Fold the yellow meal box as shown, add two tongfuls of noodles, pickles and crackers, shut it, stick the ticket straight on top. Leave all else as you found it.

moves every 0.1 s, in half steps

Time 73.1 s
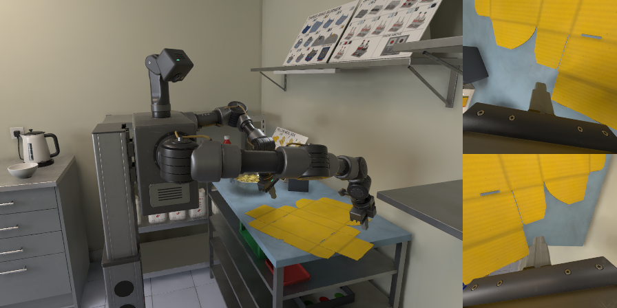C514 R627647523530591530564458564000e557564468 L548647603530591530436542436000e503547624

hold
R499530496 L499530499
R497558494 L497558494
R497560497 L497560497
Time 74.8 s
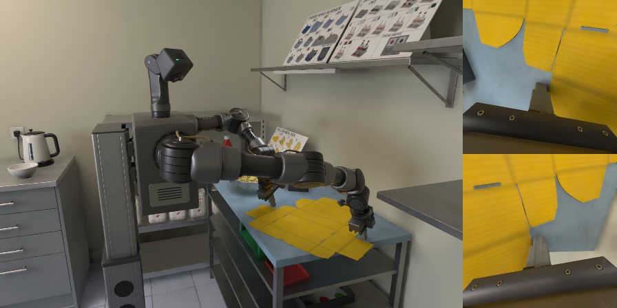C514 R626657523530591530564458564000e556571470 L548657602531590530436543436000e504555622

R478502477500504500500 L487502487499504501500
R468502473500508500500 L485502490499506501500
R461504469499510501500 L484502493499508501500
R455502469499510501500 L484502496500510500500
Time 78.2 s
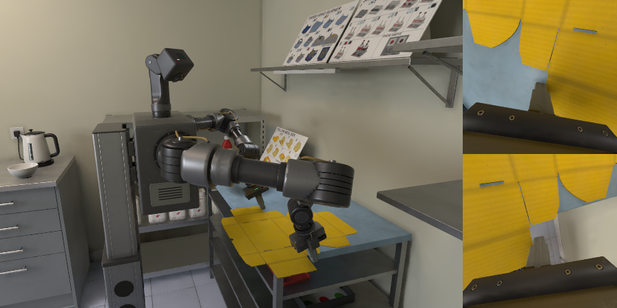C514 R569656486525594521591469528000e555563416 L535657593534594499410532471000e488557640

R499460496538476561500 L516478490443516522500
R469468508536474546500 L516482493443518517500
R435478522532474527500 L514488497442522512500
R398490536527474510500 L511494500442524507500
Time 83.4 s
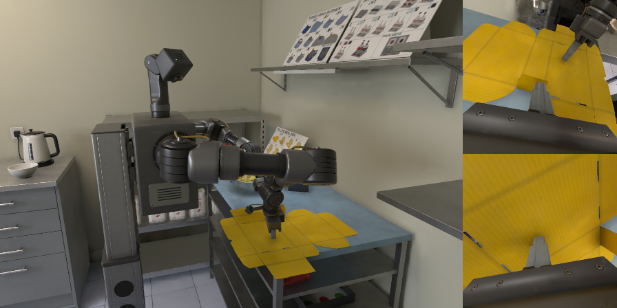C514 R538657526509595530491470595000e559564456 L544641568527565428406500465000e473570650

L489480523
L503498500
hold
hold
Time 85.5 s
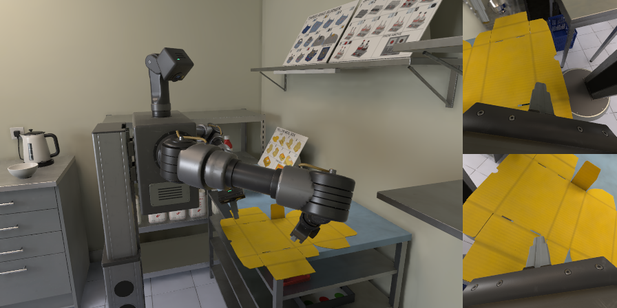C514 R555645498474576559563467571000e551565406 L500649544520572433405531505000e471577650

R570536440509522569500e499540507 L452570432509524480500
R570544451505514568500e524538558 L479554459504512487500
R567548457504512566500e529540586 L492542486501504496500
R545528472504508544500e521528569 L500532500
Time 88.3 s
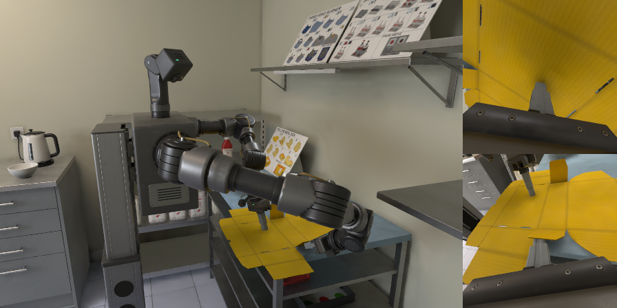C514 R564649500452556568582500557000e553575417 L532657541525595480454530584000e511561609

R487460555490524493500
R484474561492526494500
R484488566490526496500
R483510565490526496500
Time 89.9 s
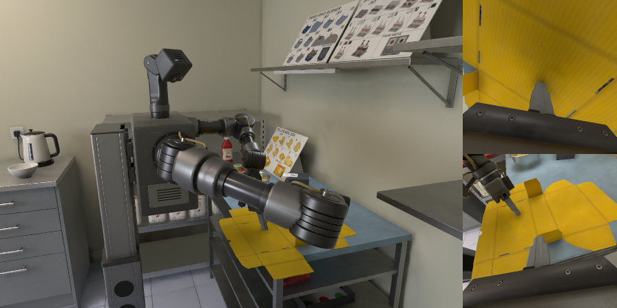C514 R560636503484562577598499520000e544573396 L532657541525595481454529584000e511561609

hold
hold
hold
hold
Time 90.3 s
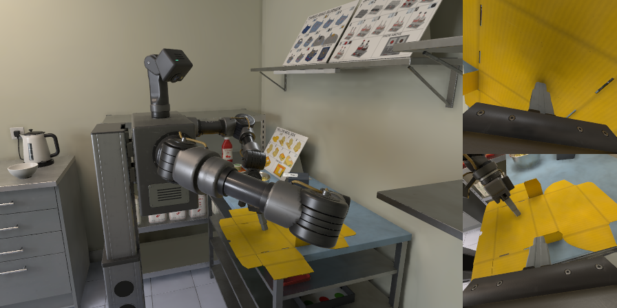C514 R560636503484562577598500520000e544573396 L532657541525595480454530584000e511561609

R504502501
hold
R504502501
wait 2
R465508476507506501500
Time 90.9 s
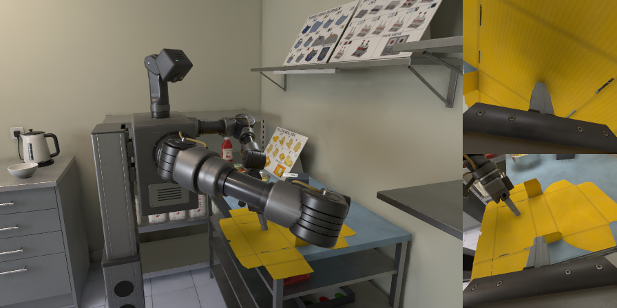C514 R560636503484562577598500521000e544573396 L532657541525595480454530584000e511561609

R428516450514512503500e438514420
R406520430520514503500
R406518430521514502500
R409520433520514503500
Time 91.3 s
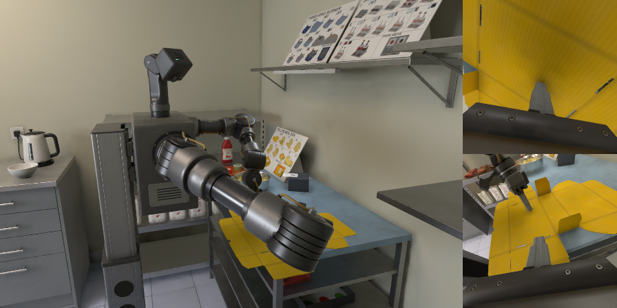C514 R544639492490552585599499512000e529576379 L532657541525595480454530584000e511561609

R411520436520514503500
R410522434520514503500
R409526436523514503500
R420544444530514502500
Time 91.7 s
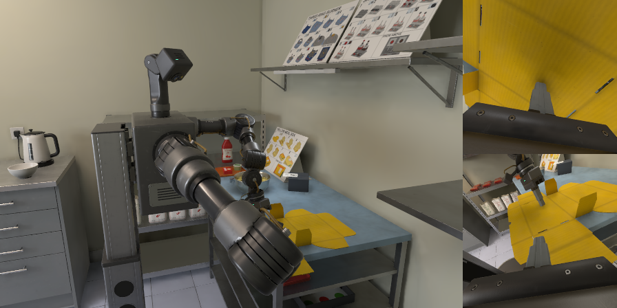C514 R525643478499540592600500502000e512576367 L532657541525595480454530584000e511561609

R435566454535512502500
R452586466541508502500e491590525
R462594481541506499500
R464564538528504497500
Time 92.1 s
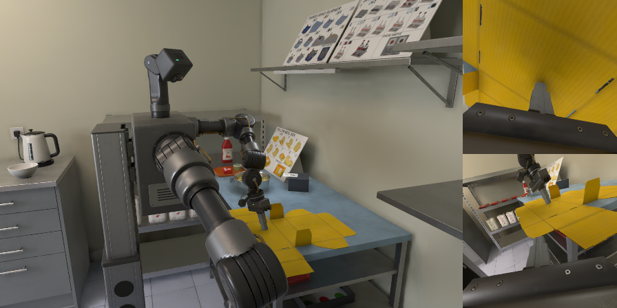C514 R514659471505514599600500495000e508591370 L532657541525595480454530584000e511561609

R463526596
R464502628
R467494623
R482472579490496501500e528510528
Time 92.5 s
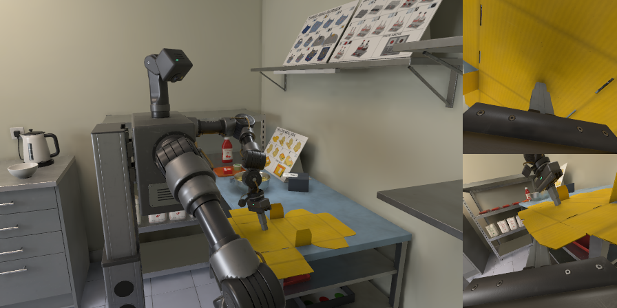C514 R506661492506509599600500494000e510608380 L532657541525595480454530584000e511561609

R500448531480492503500
R518436507473488501500
R528436509470486501500
R544444513470488498500
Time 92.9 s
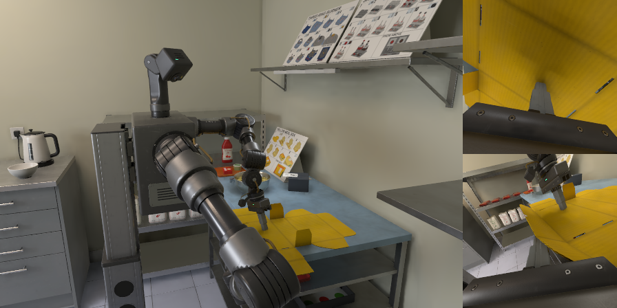C514 R506652496500522597600500500000e517597378 L532657541525595480454530584000e511561609

R556456517470488498500
R565472520470488498500
R572488522470488498500
R573508523470488498500
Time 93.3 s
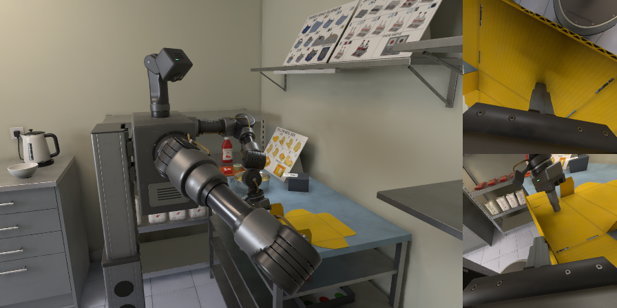C514 R518644500492545589600500509000e527586381 L532657541525595480454530584000e511561609

R568520520470490496500e563468553
R525508500479500498500
R476488479490512499500
R448492461500518500500
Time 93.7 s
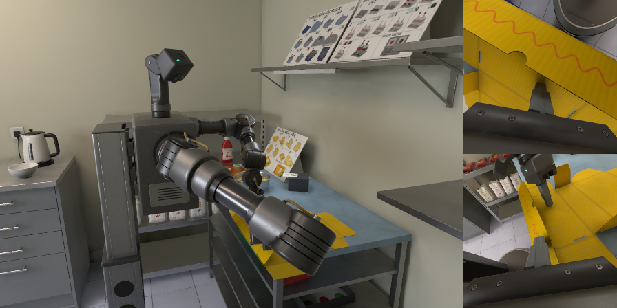C514 R523644500492557582600500510000e533581385 L532657541525595480454530584000e511560609

R445510456506520500500
R461530449507524501500
R478538443507526501500
R502544436506518500500
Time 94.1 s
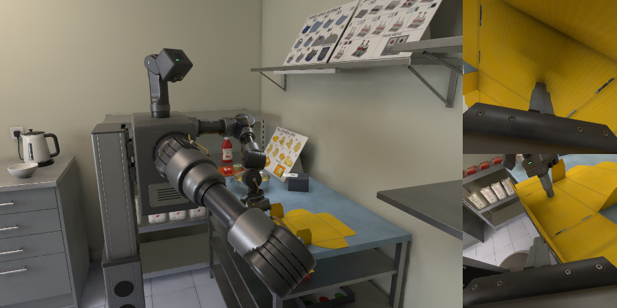C514 R514648490505554584600500494000e520585375 L532657541525595480454530584000e511561609

R523540438501506499500 L499522501501500501500
R545518469497492500500
R561494502496482501500
R563480530493476501500
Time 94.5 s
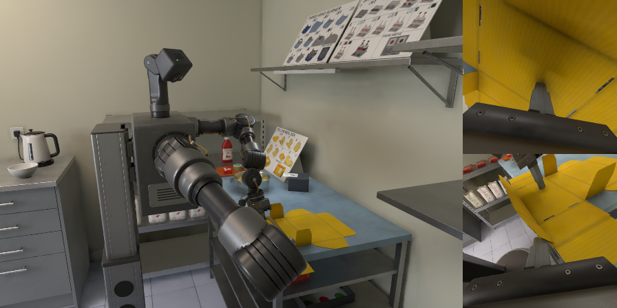C514 R519653482505554584600500495000e518581371 L532657541525595481454529584000e512561608

R556478540492472500500e563480544
R543480553492470500500
R531484562492468500500
R509492569490468499500
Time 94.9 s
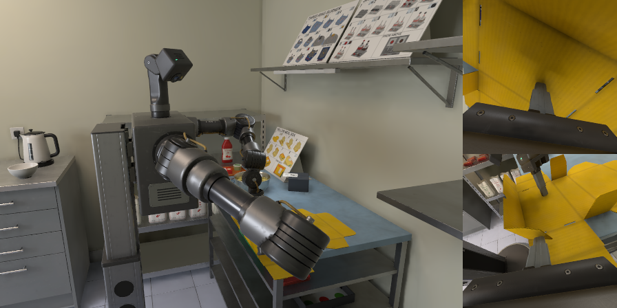C514 R530648493486559580598500517000e531578382 L532657541525595481454529584000e512560608

R494498571490466499500
R475504566492466497500
R460510556492464497500
R445516543490464496500
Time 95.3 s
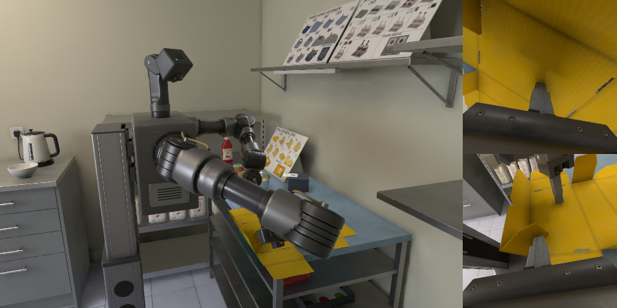C514 R525649505469564570591500540000e544580399 L532657541525595480454529584000e512560608

R443518531493468496500
R462514515494480497500
R490504501
R530484485494508497500e502472487
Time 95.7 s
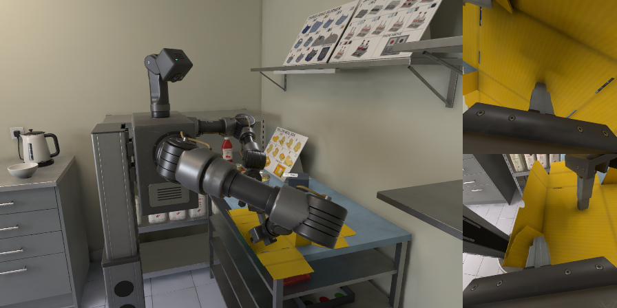C514 R517651509460567562584500554000e548581408 L532657541525595480454529584000e512560608

R561466471490516493500e499450470
R565454472485512481500e507434484
R554450483479504470500
R540446500473494459500
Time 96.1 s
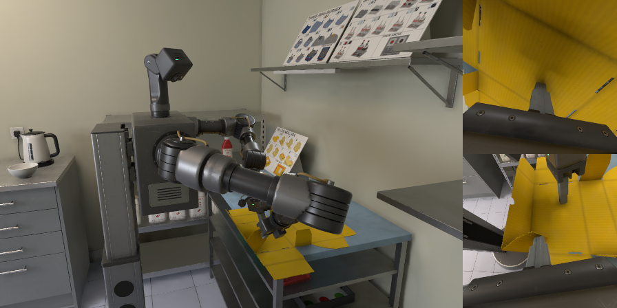C514 R528642504473577558588494548000e550569406 L532657541525595481454529584000e511560608

R528448509472488455500
R517468509480490469500
R510488504
hold
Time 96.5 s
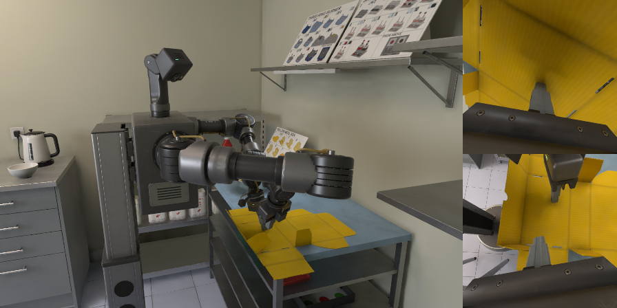C514 R531635505488588546582483554000e555557416 L532657541525595480454530584000e512560608

hold
hold
hold
hold
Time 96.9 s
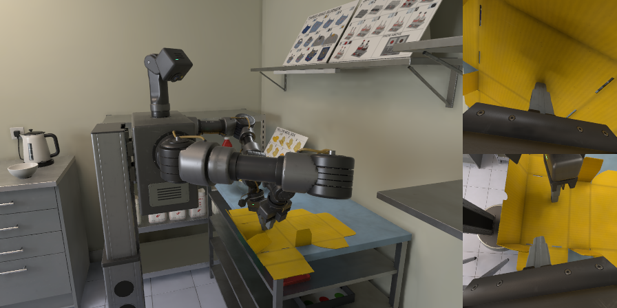C514 R532635505488588546582483554000e555557416 L532657541525595480454529584000e512560608

R500502503
hold
R501502504
hold
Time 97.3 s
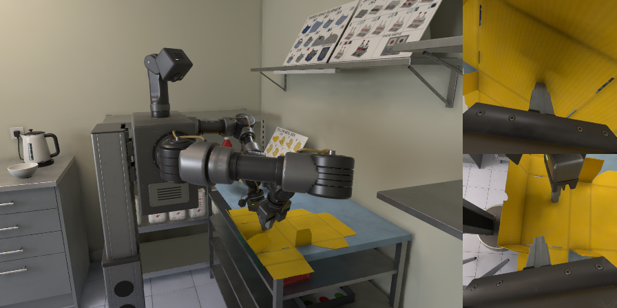C514 R531635506488588546582483554000e555557417 L532657541525595480454529584000e512560608

hold
hold
R508492517485478479500 L491486503
R514484537468452459500 L484454504497496503500
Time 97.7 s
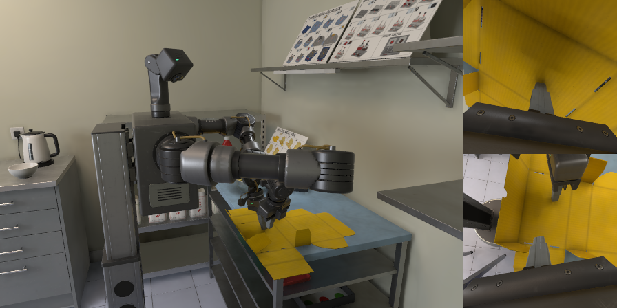C514 R532635506490590542579481559000e557555421 L531656541524595481454528584000e512560609

R511492554465432453500e521426681 L479444518483480506500
R504510558469422457500e506452663 L470458538469462511500
R500524554472418460500e492474654 L467472546459450512500
R502530551475420463500e482488644 L467478544456448515500
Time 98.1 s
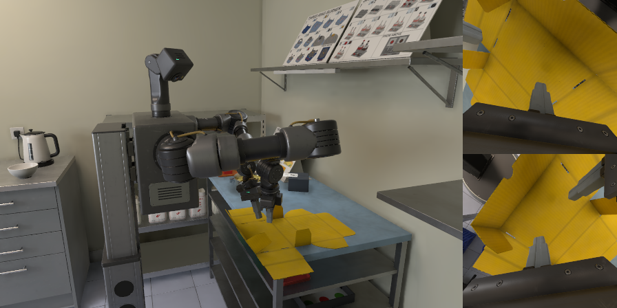C514 R533637519506598518524481595000e559545455 L525647548525591467432541561000e503557624

R504550544479432470500 L469482545456446515500
R504568538486448477500 L467484546456446515500
R501584524492472486500 L463490551456448515500
R498586513497490494500 L459496555455448517500e365538591
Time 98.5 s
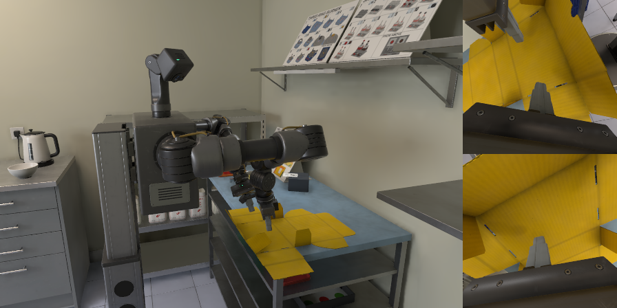C514 R534649525514598512492489599000e556551474 L519644557529583452413544523000e481565646

R497564503 L456504558455450519500
R500538497 L451510559453450521500
R500522500 L450514560455452519500
R500522500500500500500 L446516562455450519500
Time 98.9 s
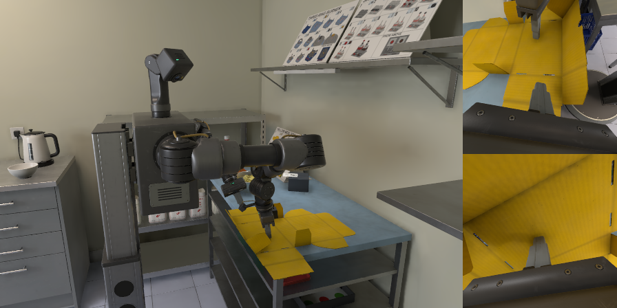C514 R534657526515598512491489599000e555559475 L510645569538570440408531478000e452572659

R500524500 L444518555455452519500
L439522538456454518500
L419532506460460517500
L408538470469470514500
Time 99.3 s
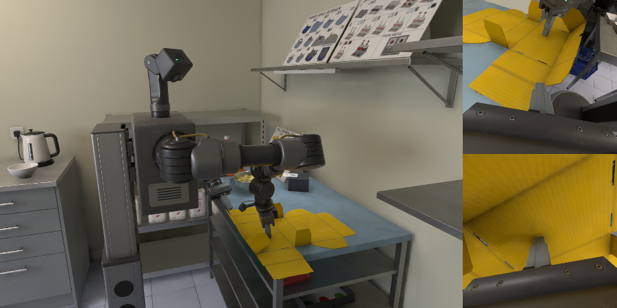C514 R534657526515598512491490599000e555559476 L493651575551556435419505441000e427576662

L451530442482484507500e497546489
L509518432
L553498462501508501500
L564486496504518504500
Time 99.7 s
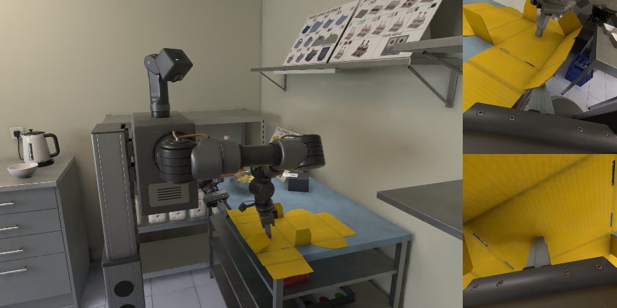C514 R534657526515598512491490599000e555559476 L493653565552553433421500439000e432584660

L568478509504526504500
L568478501507528504500
L565480484507530504500
L560484467507530504500
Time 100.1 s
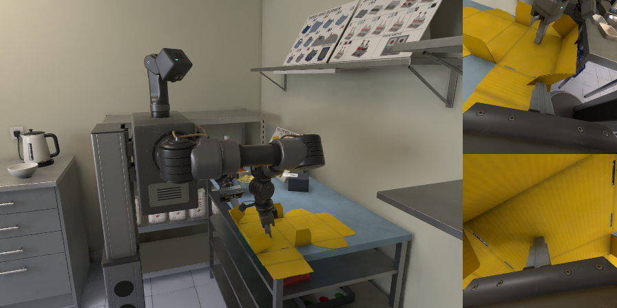C514 R534657526515598511491490599000e555559476 L506649565537557427411500455000e447579659

L547490448508532506500e611480470
L534496438510534504500
L518504429510536501500
L501512429510536501500
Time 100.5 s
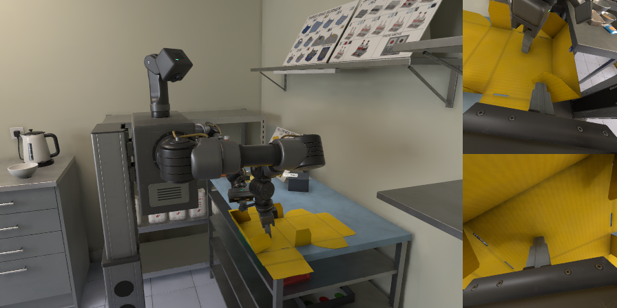C514 R534657526515598512491490599000e555559476 L512648550516563424402500480000e468576652

L481516435510536501500
L469520446508532503500
L476514467504520501500
L496504493503506500500
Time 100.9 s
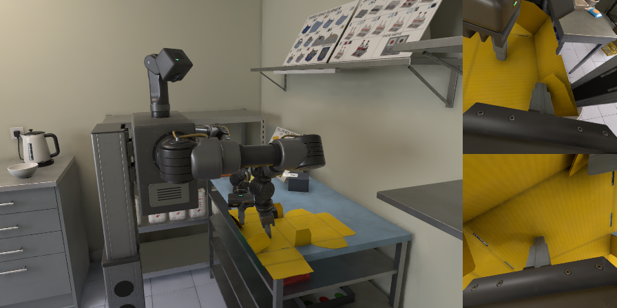C514 R534657526515598512491490599000e555559476 L507651541501567426400500498000e481577644

L520482534507492501500
L536460565513482502500
L543438575521474502500e484414527
L541430564528472506540e504400510
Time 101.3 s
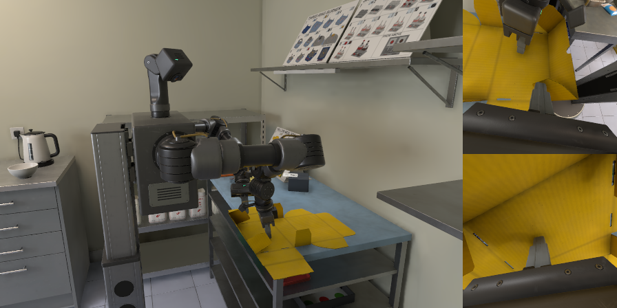C514 R534657526515598511491490599000e555559476 L513642553510575434401500485000e478567648

L541432550538478513540e535390482
L544444541545486520540
L552456536546492524540
L562468534544496524540
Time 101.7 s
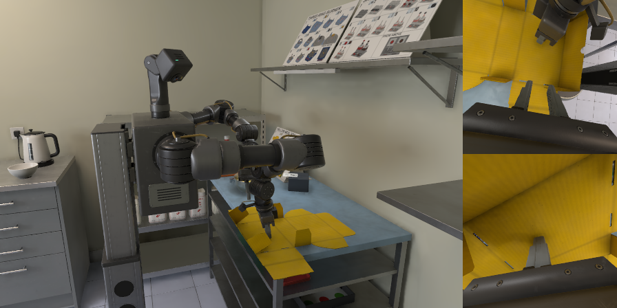C514 R534657526515598512491490599000e555559476 L522631561505591460403494475037e488546640

L575490530535500524540
L590510529527502524540
L596522526521504524540
L592526525520504523536
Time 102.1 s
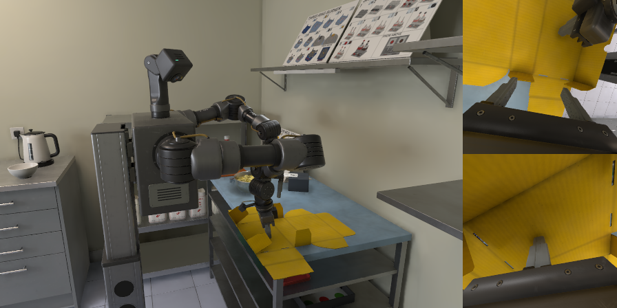C514 R534657526515598512491490599000e555559476 L537632566490596476405484474088e502539622

L558540513
L524556502506502506500
L503568497501500501500
L500564497
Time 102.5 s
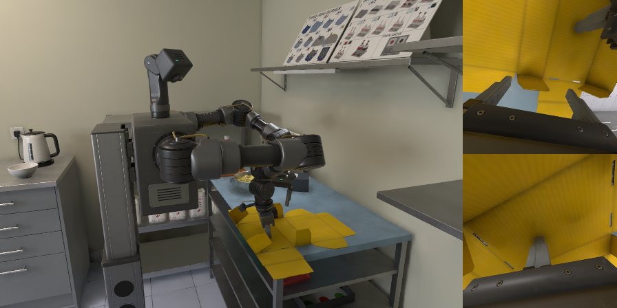C514 R534657526515598512491490599000e555559476 L544643567483597481406479474109e510545611

L493540496
L486512494
L480488494
L480474494
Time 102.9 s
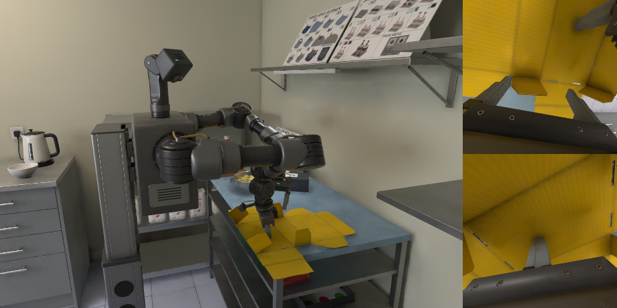C514 R534657526515598512491490599000e555559476 L541644566484597481406480474110e509547613

L473468493
L465468490e487466515
L456472487e487472515
L452478485
